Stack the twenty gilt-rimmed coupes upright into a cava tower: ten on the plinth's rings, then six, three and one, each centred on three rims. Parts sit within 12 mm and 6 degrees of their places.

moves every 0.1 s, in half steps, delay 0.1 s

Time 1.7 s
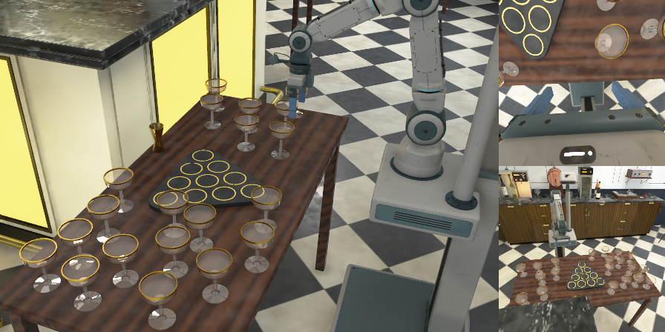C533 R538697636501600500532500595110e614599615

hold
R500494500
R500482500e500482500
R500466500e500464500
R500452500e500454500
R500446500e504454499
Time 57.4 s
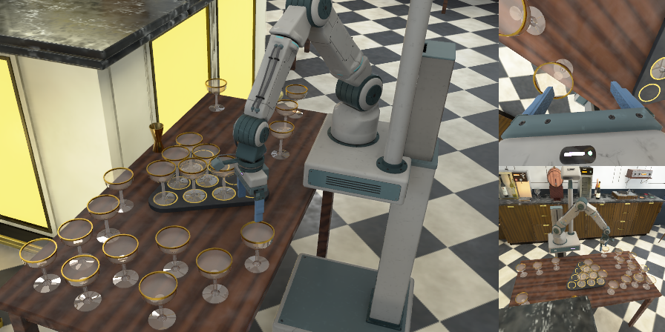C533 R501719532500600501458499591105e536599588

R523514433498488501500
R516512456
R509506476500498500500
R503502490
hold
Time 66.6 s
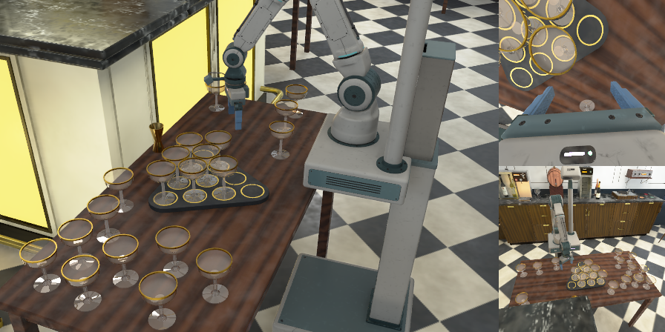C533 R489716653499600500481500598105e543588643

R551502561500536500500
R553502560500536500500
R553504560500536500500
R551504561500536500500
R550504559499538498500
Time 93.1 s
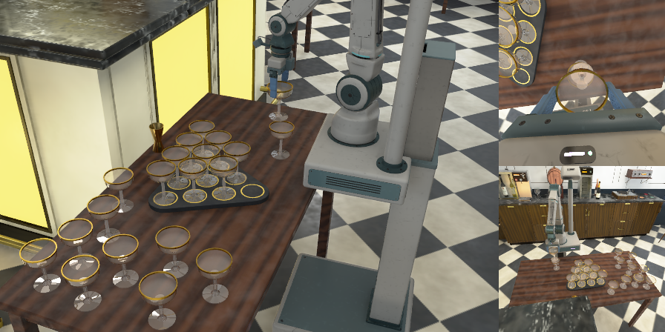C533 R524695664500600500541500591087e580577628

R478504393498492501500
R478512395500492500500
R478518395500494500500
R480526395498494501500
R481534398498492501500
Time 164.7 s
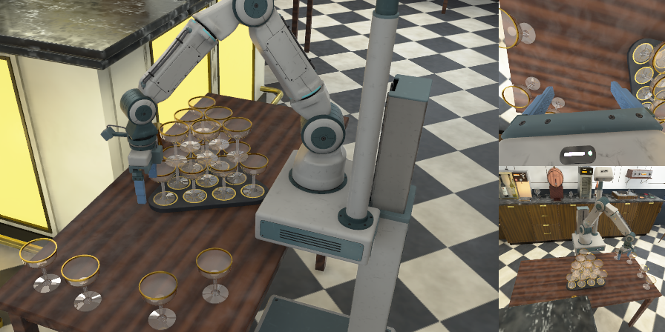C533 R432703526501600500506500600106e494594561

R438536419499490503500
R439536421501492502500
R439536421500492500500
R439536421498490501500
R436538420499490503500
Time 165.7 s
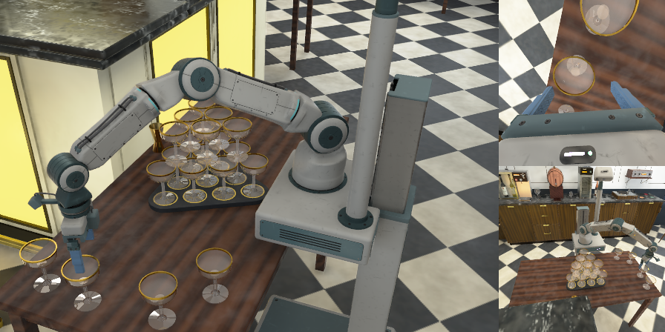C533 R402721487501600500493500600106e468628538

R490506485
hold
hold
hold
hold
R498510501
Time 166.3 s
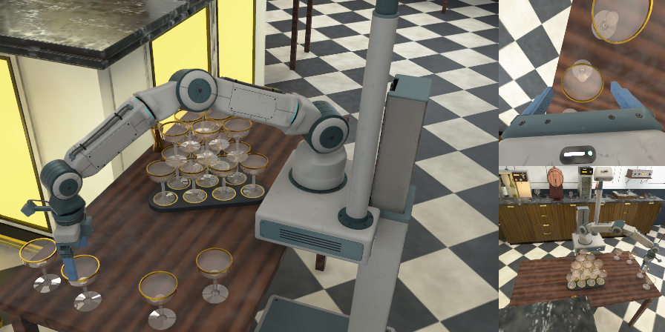C533 R400723485500600500493500600106e466633535

R498524501
R498536501
R500540500
R501534502
R501522502
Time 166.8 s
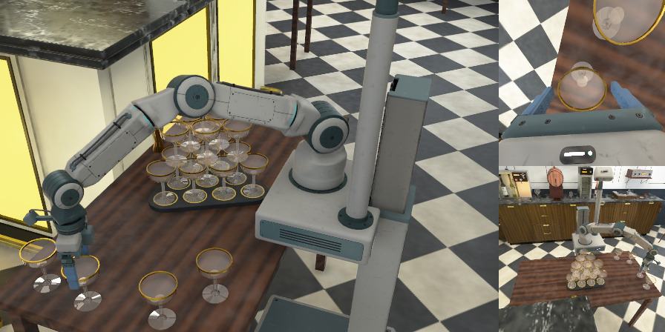C533 R400731485500600500493500600106e464638534

R500510500
hold
R500500500
R501500502500500500477
hold
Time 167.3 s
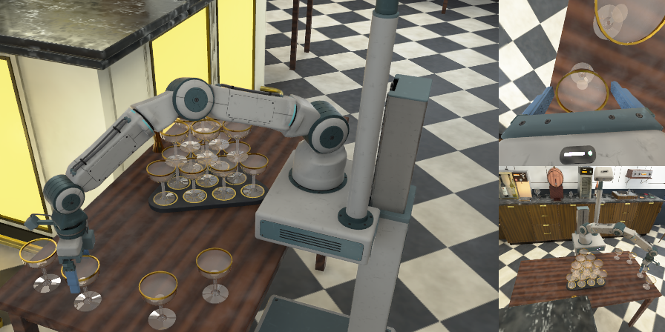C533 R400732485500600500493500600106e464638534

hold
hold
R500496500
R500488500
R501472502
R506446509
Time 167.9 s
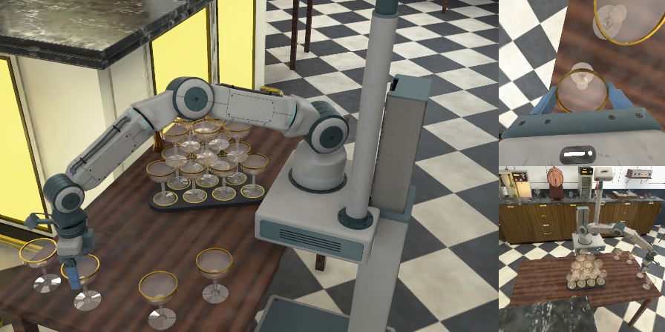C533 R400731485500600500493500600087e464638534

R511424522
R518412540500502500500
R525410559
R530414572500504500500
R535418577500506500500
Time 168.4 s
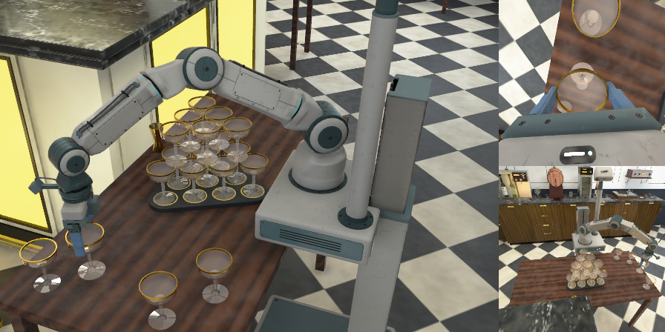C533 R405709497500600500495500600087e472618544

R536424580500506500500
R537428582502506499500
R536432587502506499500
R539434588499506498500e557444557
R540436590
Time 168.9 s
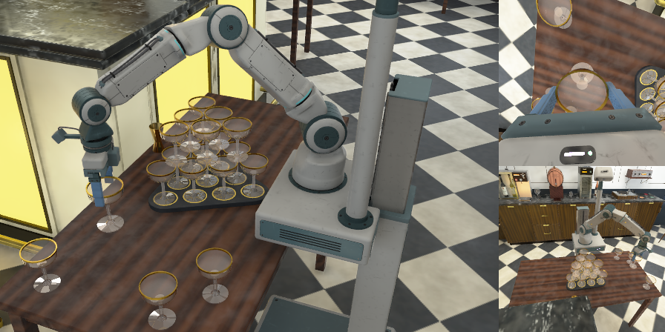C533 R414690519500600500501500600087e487599558

R540438592500504500500
R540440590502506499500
R540444592502506499500
R540448596500506500500
R543452597500506500500
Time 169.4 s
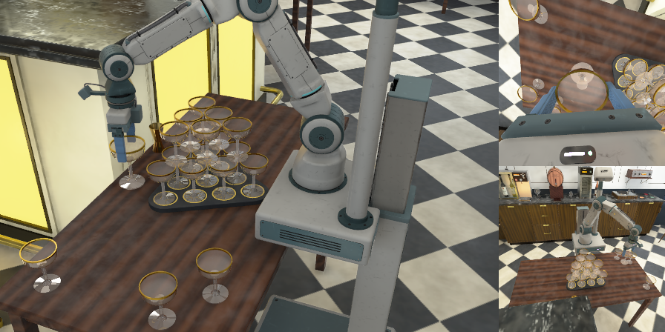C533 R425675543500600500505500600087e505587568

R545454596500506500500
R543460599502506499500
R542464602502506499500
R544468601500506500500
R545474603500506500500
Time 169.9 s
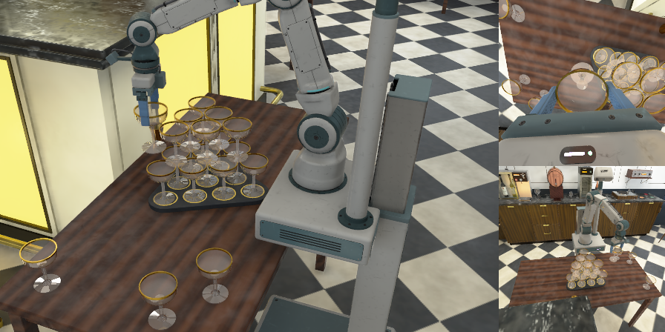C533 R437665570500600500511500599087e522581571

R546478605500506500500
R546484605501506497500
R546488605502506499500
R546496605500506500500
R546500605500506500500
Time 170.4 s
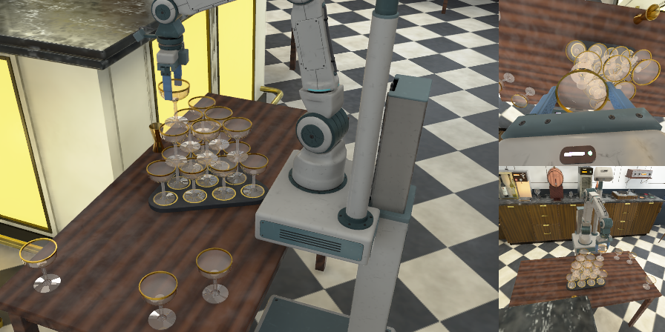C533 R448662595500600500516500599087e529579572

R546504606
R546506605502504499500
R542510595
R535510583
R526508561
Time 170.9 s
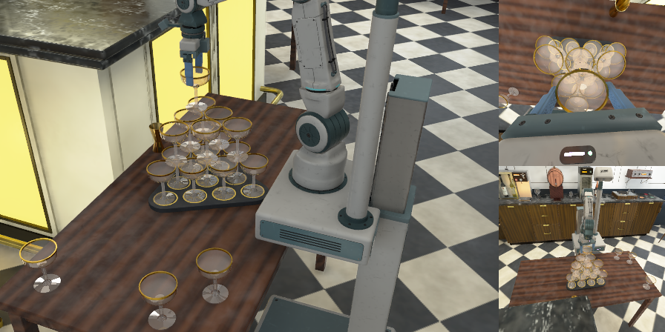C533 R460664623500600500519500598087e531580577

R517504536
R508500516
hold
hold
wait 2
R499506498
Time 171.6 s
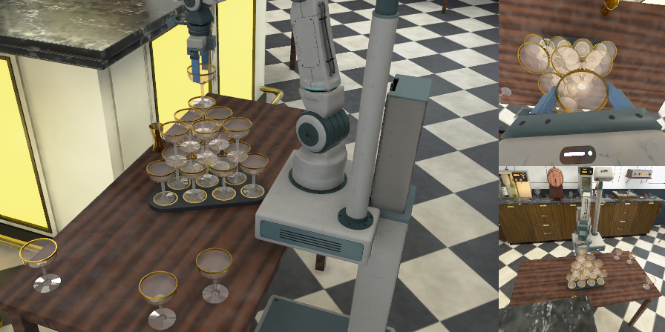C533 R463665628500600500519500598087e531580579

R501514497
R501518497
R499516498
R499512498
R499506498
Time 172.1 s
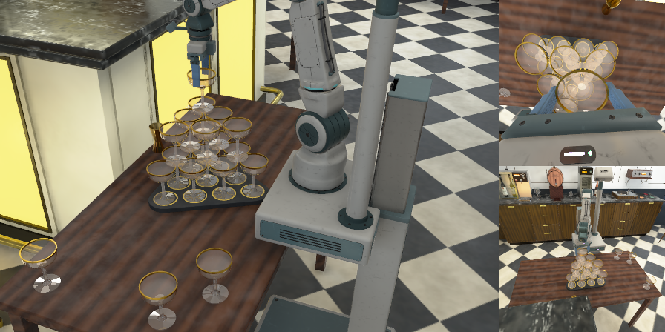C533 R463669628500600500519500598087e530580579

R500502500
hold
hold
R500500500500500500510
hold
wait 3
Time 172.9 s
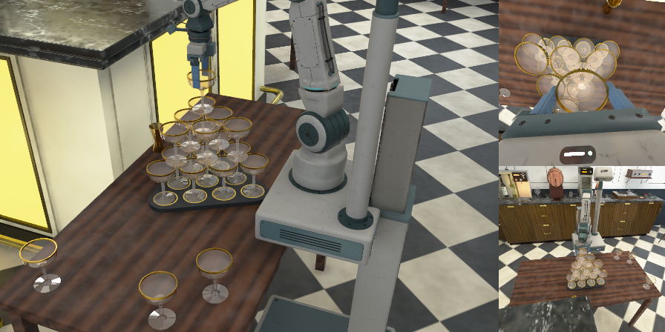C533 R463669628500600500519500598087e530580580

hold
R500494500
R500482500
R500468500
R501454497
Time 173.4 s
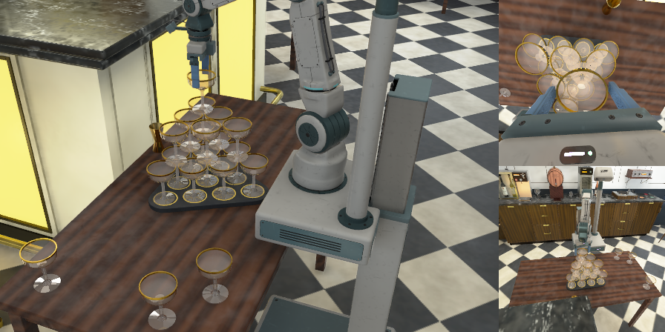C533 R463668628500600500519500598097e530580579

R491454488500500500509
R476466471
R459480450500498500500
R444490430501496502500
R435500416501494504500
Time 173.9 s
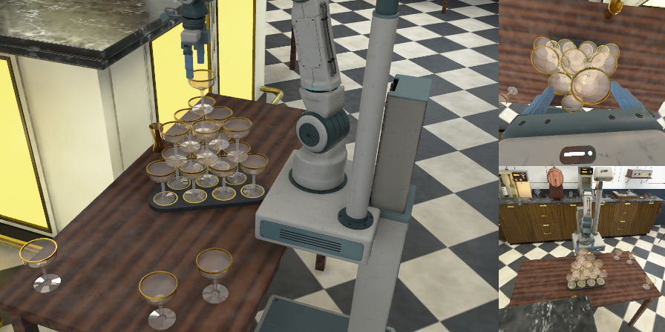C533 R456658620500600500518500598106e530580576

R431510413500492506500
R431520413499490509500
R431526413499488509500
R436530414501488508500
R436536415501488508500
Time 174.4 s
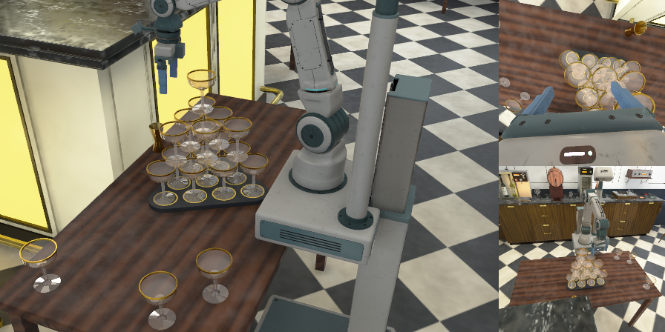C533 R438662597494600501509500600106e523581575

R437540415499488509500e460512507
R437542417499488509500
R440544418499488509500
R441544416499488509500
R440546418498490507500
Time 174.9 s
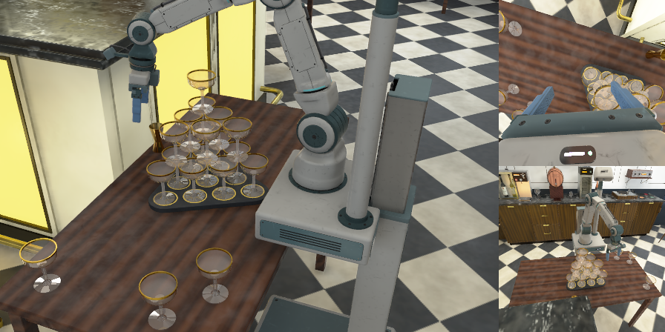C533 R422673575486599500498500600106e511585575

R440548418498488507500
R440550418499488509500
R442548418499488509500
R442548420499488509500
R442550420499488509500
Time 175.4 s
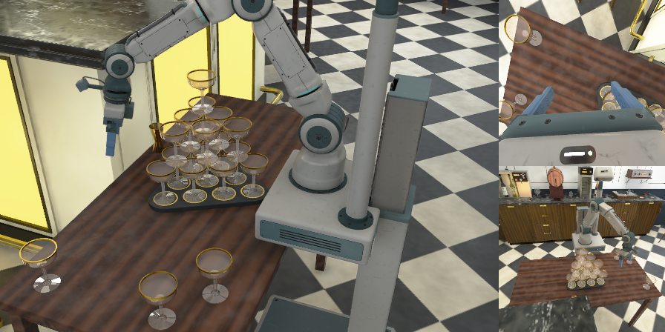C533 R407685555481598498489500599106e498592572

R442552420499490509500
R442550420499490509500
R442550420497488508500
R442552420497488508500
R442554420497488510500
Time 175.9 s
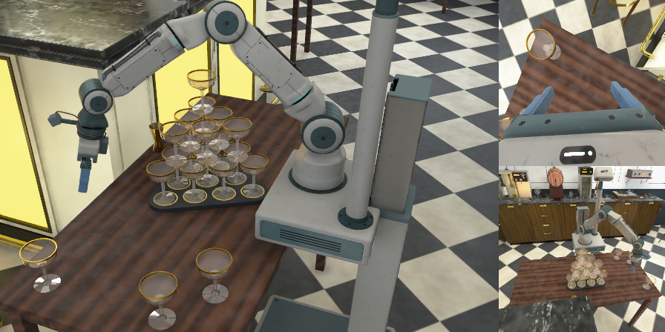C533 R392699533474596494478500598106e482604564

R442554420499488509500
R442552420498490507500
R443554421498492507500
R447552426498494505500
R454546432
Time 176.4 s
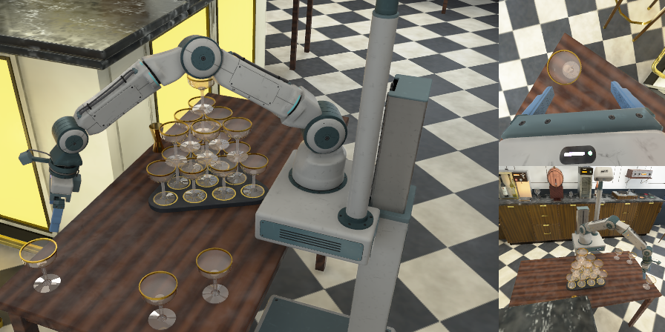C533 R375715510469594490468500595106e465627549

R462536448499498503500
R476526466
R487514484
hold
hold
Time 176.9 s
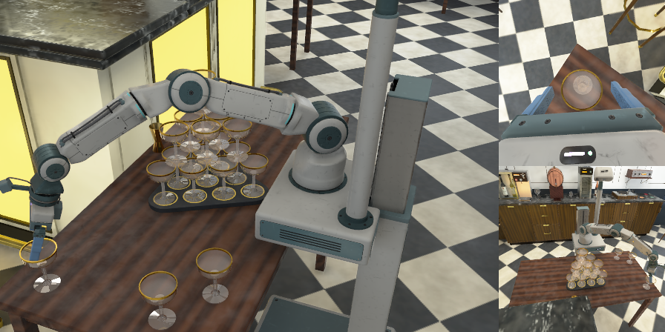C533 R368722499468594489467500594106e461638543

hold
hold
R499510498
R499524498
R499538498
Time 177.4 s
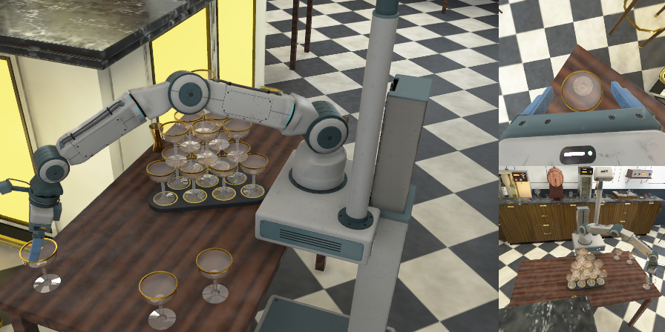C533 R368725499468594489467500594106e461640543

R497542499
R499534498
R500524500
hold
R500504500
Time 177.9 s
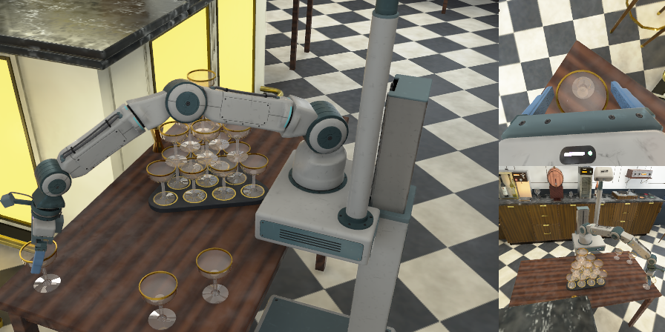C533 R367732499468594489467500594106e460644542

R500500500500500500477
hold
hold
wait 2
R502488499
R503476501
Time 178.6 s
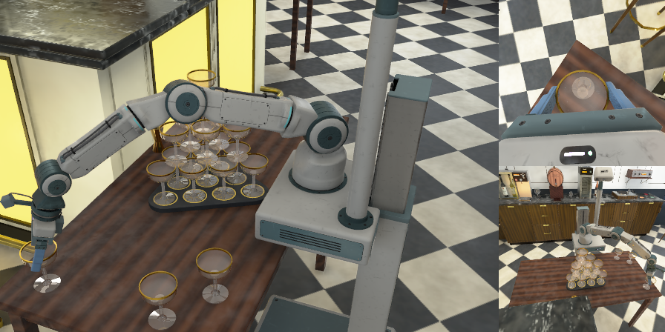C533 R367732499468594489467500594087e460644542

R507452508
R513432516
R525416531500498500500e522428539
R537414545
R545418560500496500500
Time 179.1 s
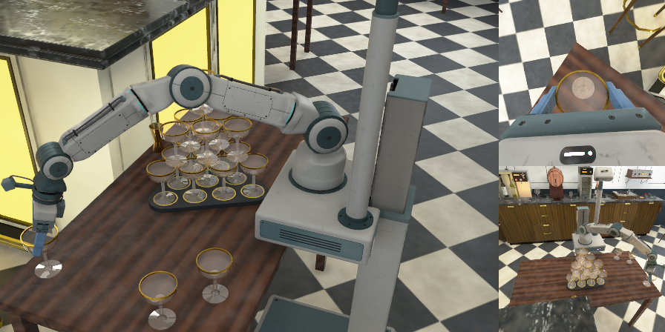C533 R371717503468594489466500594087e465628549

R550422562500494500500
R554428565500494500500
R554432567500494500500
R557434568499494498500
R558434570499494498500
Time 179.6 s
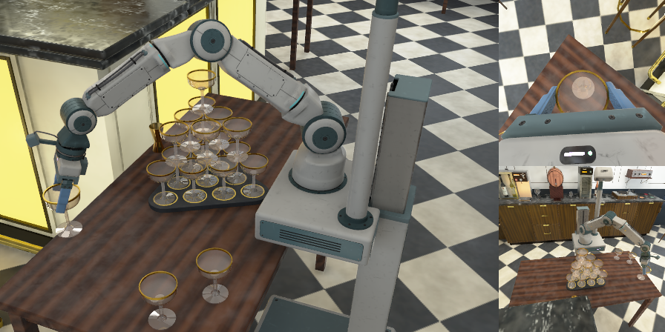C533 R385698520468594487462500593087e479607564

R558438572500494500500
R559440573502494499500
R559442573502496499500
R559444573500496500500
R560446575500494500500
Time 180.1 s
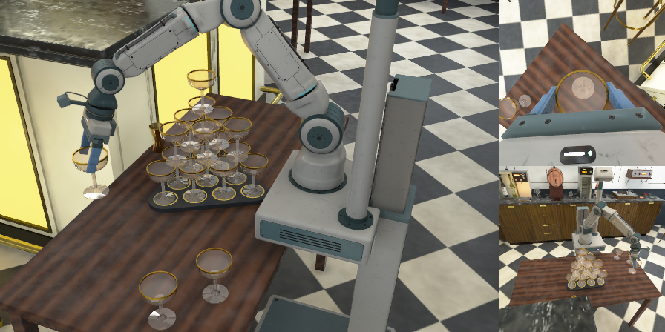C533 R399684537469594486458500591087e494595573

R561448577499494498500
R561452577499494498500
R563454578500494500500
R564458580500494500500
R565464582502494499500
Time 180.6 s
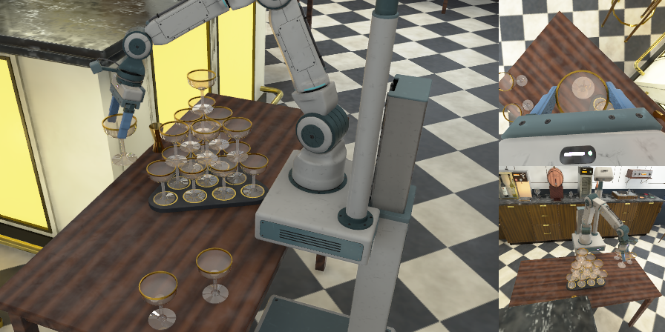C533 R417670559469594483453500588087e519583579

R565472582502494499500
R567476583500494500500
R568482585500494500500
R568488585
R566496586500496500500
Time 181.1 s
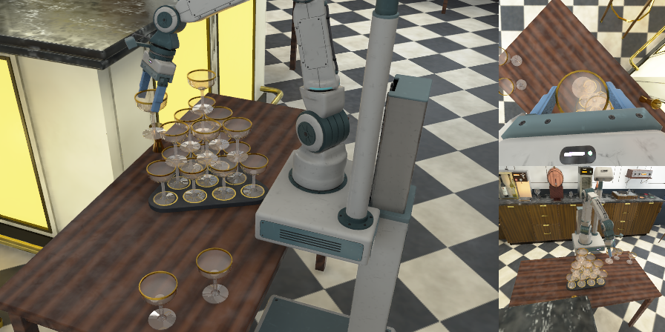C533 R434663581470594482448500586087e534579573

R565500584500496500500
R562504576
R554506565502498499500
R537506545
R523504530
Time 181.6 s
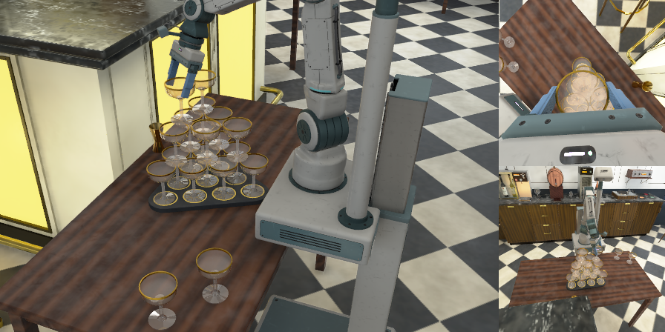C533 R450664601471594481446500584087e539578570

R510502513
hold
R500498500
hold
R501500502
R503506503
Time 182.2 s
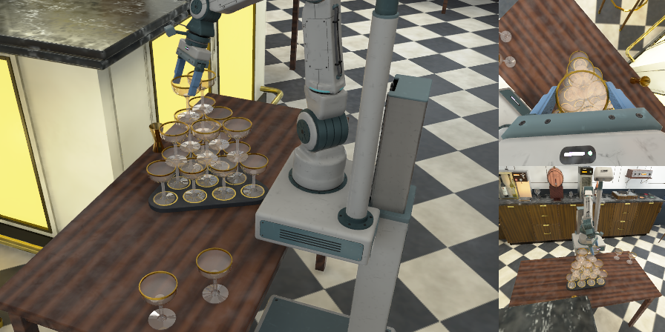C533 R452665603471594482446500584087e539578571

R503514503
R503516503
R503514503
R503510501
R501508502
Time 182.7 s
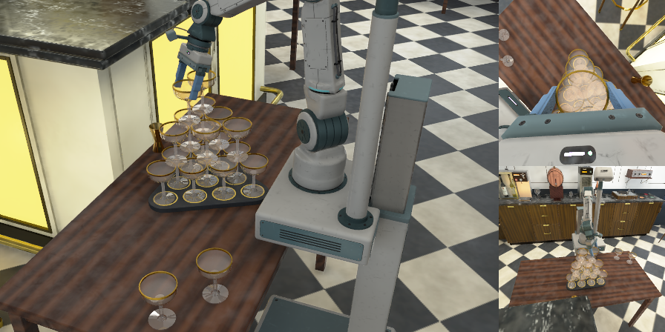C533 R453669604471594482446500584087e538578572

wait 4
R500500500
hold
hold
R500502500500500500510
hold
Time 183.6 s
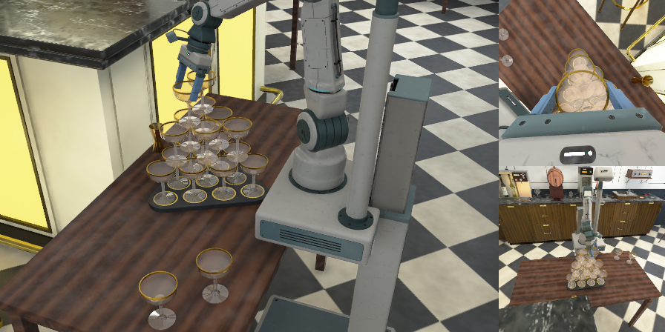C533 R453669604471594481446500584087e538578573

hold
hold
R502494499
R502482499
R500466500
R499452498
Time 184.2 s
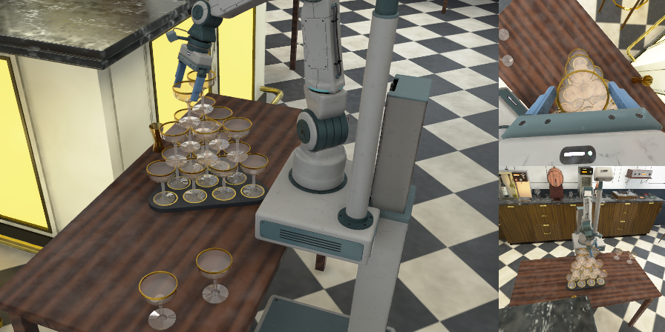C533 R453667604471594482446500584097e539578571

R502450484500500500509
R505460459
R510476432501502497500
R514490411502502495500e526500430
R518502398504502494500e528502424
